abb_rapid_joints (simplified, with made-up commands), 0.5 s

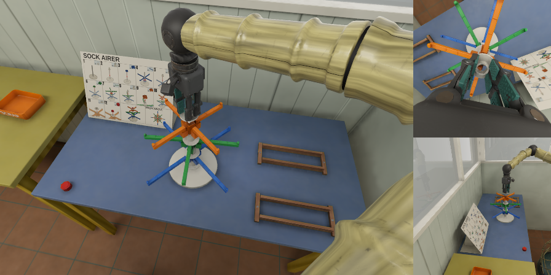R joints 112 42 66 111 -77 -77 -81, 694 -143 1083, 0 0 -100, 59 81 0, 25. Torso joints 730. Camera 273 -302 1552, 58 14 -80, 25 -97 1
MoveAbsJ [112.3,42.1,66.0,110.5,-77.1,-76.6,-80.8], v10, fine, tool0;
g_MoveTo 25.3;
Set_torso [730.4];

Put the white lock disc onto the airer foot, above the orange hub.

MoveAbsJ [111.4,42.4,66.5,110.7,-77.9,-76.6,-80.5], v20, fine, tool0;
g_MoveTo 0.0;
